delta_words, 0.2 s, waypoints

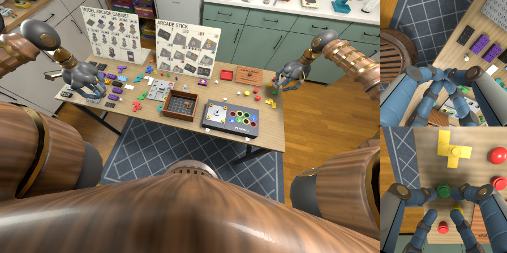R 594 637 575, 0 100 0, -50 0 86, 42, tips 0 -31 179, 30 0 179, 0 31 179, -31 0 179. L -460 531 421, 0 100 0, -89 0 45, 5, tips 0 12 178, 13 0 177, 0 -12 178, -11 0 178. Base. Camera 1520, 1 91 41, 100 -1 0

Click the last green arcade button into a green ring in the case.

R down 8 away 1 tipaway 0 open 1t500500501i500500501m500500500r501500500 L right 0 tipaway 0 close 5t500498499i498500500m500503499r503500498 B500500500
